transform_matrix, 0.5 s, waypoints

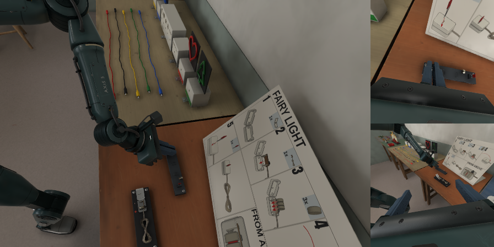R 373 -196 1070, 28 90 -35, 95 -22 21, 110. L 581 285 835, 68 30 -67, 40 -92 0, 4. Base. Camera 606 -29 1390, 0 61 -79, 98 15 12
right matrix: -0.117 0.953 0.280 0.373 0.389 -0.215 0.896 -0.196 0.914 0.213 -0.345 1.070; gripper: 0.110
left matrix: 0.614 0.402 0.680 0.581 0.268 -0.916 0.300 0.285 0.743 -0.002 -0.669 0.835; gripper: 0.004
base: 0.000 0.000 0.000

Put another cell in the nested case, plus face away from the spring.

left matrix: 0.618 0.403 0.675 0.566 0.272 -0.915 0.297 0.232 0.738 0.000 -0.675 0.865; gripper: 0.000
